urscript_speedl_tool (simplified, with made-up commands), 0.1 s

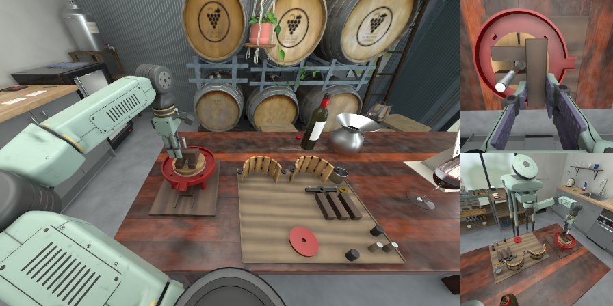R -197 357 440, 1 100 0, -2 0 -100, 27. Base. Head 0 40. Camera 555, 0 64 77, 100 0 0

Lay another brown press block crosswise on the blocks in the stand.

speedl(in_tool([-0.002, -0.020, 0.072, 0.00, 0.00, 0.00]), a=5)
rq_move(221)
set_base([0.000, 0.000, 0.00])
set_head([0.00, 0.00])
